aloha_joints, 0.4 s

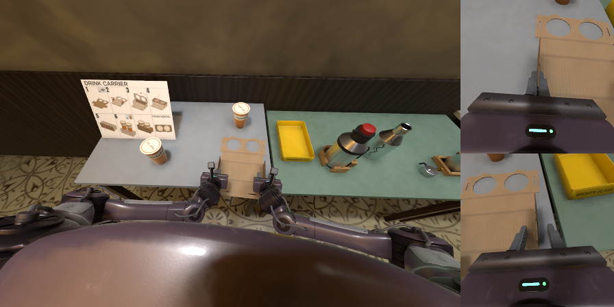R joints 26 41 -92 105 47 -54 -131, 452 -107 31, 77 1 -64, 2 -100 0, 41. L joints 23 39 -90 104 51 -55 -134, 447 112 28, 77 2 -64, 2 -100 -1, 1. Torso joints 831. Base. Camera 123 9 708, 53 7 -84, 13 -99 0
[0.406, 0.687, -1.566, 1.816, 0.884, -0.953, -2.340, 0.01, 0.458, 0.707, -1.601, 1.826, 0.819, -0.949, -2.282, 0.38, 0.831, 0.000, 0.000, 0.000]

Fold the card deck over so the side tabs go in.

[0.406, 0.687, -1.565, 1.815, 0.882, -0.953, -2.339, 0.00, 0.455, 0.731, -1.324, 1.888, 0.398, -1.057, -2.124, 0.46, 0.831, 0.000, 0.000, 0.000]
